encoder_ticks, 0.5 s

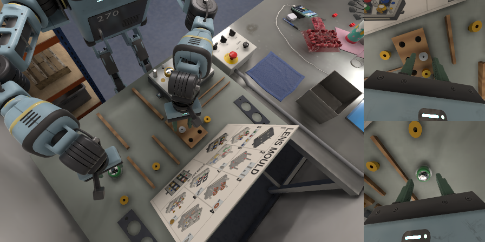R joints 121 36 -94 60 -87 88 -152, 650 -328 65, 1 0 -100, -8 -100 -1, 58. L joints 116 -5 -82 46 76 -84 32, 652 -43 69, 20 -7 -98, -33 -94 0, 43. Torso joints 386. Base. Camera 839 -220 712, -29 27 -92, 56 83 6
3428,2458,974,2726,1062,3049,318,58,3364,1988,1116,2577,2910,1094,2412,43,386,0,0,2048

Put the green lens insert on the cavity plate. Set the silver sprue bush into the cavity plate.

3398,2448,946,2715,1068,3005,315,58,3326,1985,1104,2567,2889,1122,2410,43,386,0,0,2048
